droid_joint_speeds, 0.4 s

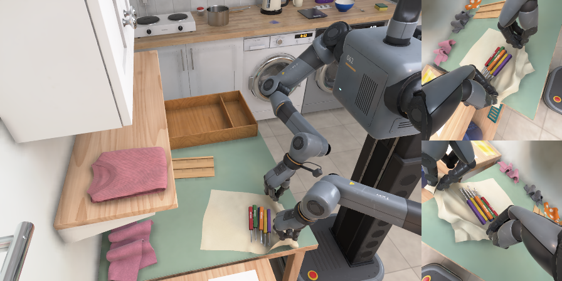R joints 42 23 -86 113 12 -91 95, 374 87 869, -13 0 -99, 99 7 -13, 0, tips 17 52 119, 24 57 125, 6 51 121, -13 51 121. L joints -7 68 -28 133 45 -62 18, 389 253 882, -23 14 -96, -81 52 27, 0, tips 14 -39 124, 24 -50 125, 6 -51 127, -14 -42 56. Torso joints 736. Base. Camera 681 720 1699, -9 -76 -64, -99 16 -5

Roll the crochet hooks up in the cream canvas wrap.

[-0.01, 0.01, 0.06, 0.01, 0.06, -0.04, 0.00, 1.00, 0.000, 0.000, 0.000, 0.000, 0.000, 0.000, 0.000, 0.000, 0.000, 0.000, 0.000, 0.000, 0.02, 0.00, 0.01, -0.01, 0.00, -0.02, 0.03, 1.00, 0.000, 0.000, 0.000, 0.000, 0.000, 0.000, 0.000, 0.000, 0.000, 0.000, 0.000, 0.000, 0.000, 0.000, 0.000, 0.000]
